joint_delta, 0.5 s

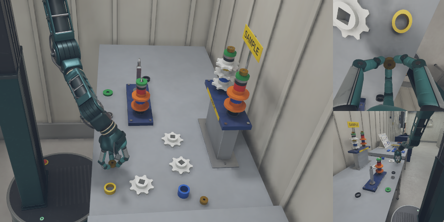R joints 74 21 59 36 -55 117, 255 -419 43, 0 0 -100, -90 44 0, 25, tips 0 -19 152, 20 11 152, -18 10 152. Torso joints 831. Base. Camera 158 -1297 995, 24 75 -62, 97 -24 9

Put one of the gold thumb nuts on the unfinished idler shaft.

R412399806473286555485t500505498i493495497m507496497 B500500500
